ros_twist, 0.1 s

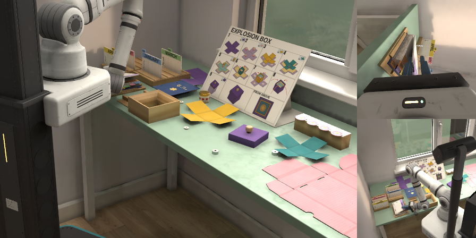R 480 127 33, 75 61 -25, 12 26 96, 20. Base. Camera -1118 -1030 713, 81 43 -40, 47 -88 3

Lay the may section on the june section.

twist: {linear: {x: -0.042, y: 0.028, z: -0.003}, angular: {x: 0.00, y: 0.00, z: 0.17}}
gripper: {position: 0.020}
cmd_vel: {linear: {x: 0.000, y: 0.000}, angular: {z: 0.00}}
